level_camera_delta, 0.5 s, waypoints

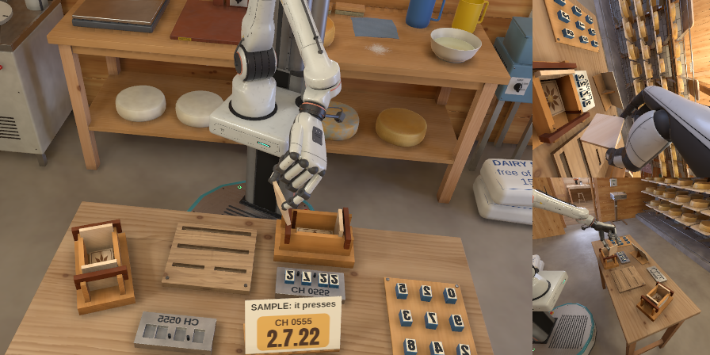R 88 849 918, -56 81 -18, 30 0 -95, 48, tips 21 19 177, 21 114 178, 9 64 90, -14 60 80, -31 60 72. Base. Camera 1074, 4 66 75, 100 -6 0

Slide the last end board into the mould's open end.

R526513518508539492484t503540492i504461492m500500500r500500500l501500500 B500500500
